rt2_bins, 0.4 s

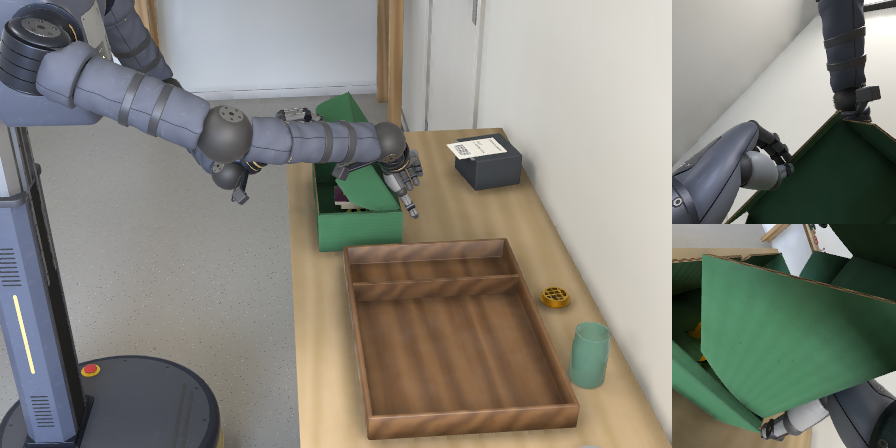R 702 -41 878, 41 4 -91, -10 100 0, 85, tips 14 -3 125, 21 97 125, 4 97 125, -13 97 121, -28 98 106. L 532 29 995, 100 5 -2, -2 20 -98, 0, tips 16 -44 124, 21 -58 124, 5 -57 125, -12 -52 121, -27 -54 109. Base. Camera 537 -1646 1786, 1 86 -51, 100 -2 -2

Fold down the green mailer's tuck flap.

0 128 128 128 128 128 128 30 128 128 128 128 128 128 128 128 128 128 128 128 128 128 128 131 127 121 110 128 116 243 128 148 137 129 115 132 128 116 132 128 125 128 128 126 128 128 128 128
